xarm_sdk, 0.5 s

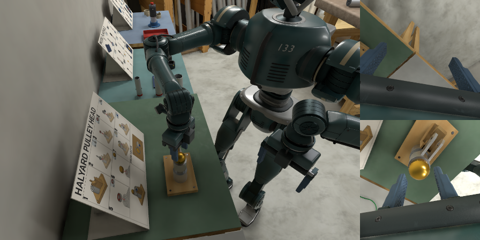R 485 -16 172, -1 -1 -100, -96 -28 1, 48. L 350 248 214, -1 -1 -100, 0 100 -1, 110. Base. Camera 773 333 746, -46 -55 -69, -75 66 -2
right.set_servo_cartesian([485.3, -15.8, 171.7, 179.5, -0.2, -73.6])
right.set_gripper_position(368)
left.set_servo_cartesian([350.2, 248.2, 214.1, -179.7, -0.4, 179.9])
left.set_gripper_position(850)
base.move(0.0, 0.0, 0.0)

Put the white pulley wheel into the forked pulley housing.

right.set_servo_cartesian([485.6, -16.1, 188.9, 179.4, -0.2, -73.6])
left.set_servo_cartesian([350.1, 248.4, 213.9, -179.7, -0.4, 179.9])
base.move(-0.1, 0.2, 0.0)
